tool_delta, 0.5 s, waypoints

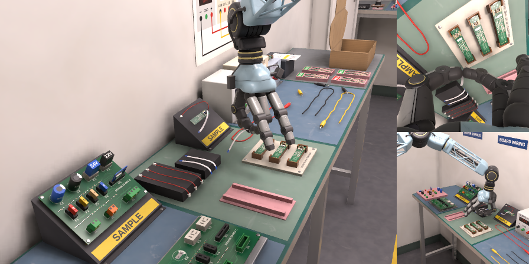R 115 435 881, 2 99 -13, 47 -12 -87, 0, tips 0 -12 158, 30 110 168, 0 8 161, -30 111 168. Camera 507, -2 44 90, 100 5 0

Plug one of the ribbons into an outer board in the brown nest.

R550494506505500445500t500502499i500500500m500496498r500499500
